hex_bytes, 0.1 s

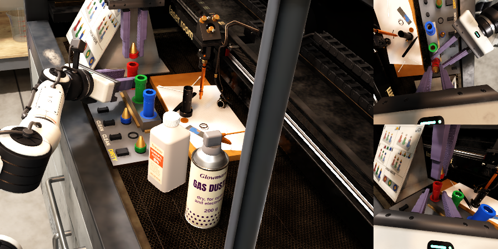R -88 663 1142, 53 32 78, 83 0 -56, 42. L -79 594 1154, 0 100 0, -93 0 -36, 24. Base. Camera 726, 5 57 82, 100 -8 0

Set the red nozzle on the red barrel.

80180483E800800800AB0800800800800800800E28800800800
